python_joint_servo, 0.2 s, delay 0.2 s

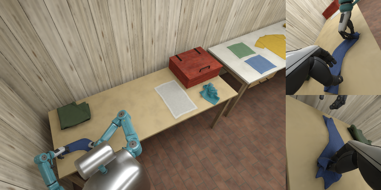R joints 91 34 -106 127 32 -77 91, 443 -72 818, 0 0 -100, 97 24 0, 0, tips 16 38 126, 22 51 126, 7 53 125. L joints 56 16 -18 88 65 -99 -45, 551 122 898, 1 -8 -100, -18 98 -8, 40, tips 15 -19 124, 21 -74 126, 4 -74 125. Torso joints 232. Base. Camera -295 29 2299, 44 -44 -78, -74 -67 -4
right.servo_j([1.590, 0.586, -1.841, 2.222, 0.562, -1.340, 1.591])
right.gripper.move(0.000)
right.move_thumb(0.016, 0.038, 0.126)
right.move_index(0.022, 0.051, 0.126)
right.move_middle(0.007, 0.053, 0.125)
left.servo_j([0.974, 0.272, -0.310, 1.534, 1.127, -1.735, -0.781])
left.gripper.move(0.040)
left.move_thumb(0.015, -0.019, 0.124)
left.move_index(0.021, -0.074, 0.126)
left.move_middle(0.004, -0.074, 0.125)
torso.move(0.232)
base.move(0.000, 0.000, 0.000)

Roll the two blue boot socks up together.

right.servo_j([1.647, 0.573, -1.789, 2.146, 0.817, -1.315, 1.474])
right.move_thumb(0.020, 0.079, 0.103)
right.move_index(0.018, 0.023, 0.111)
right.move_middle(0.005, 0.040, 0.118)
left.move_index(0.021, -0.075, 0.125)
left.move_middle(0.004, -0.075, 0.125)
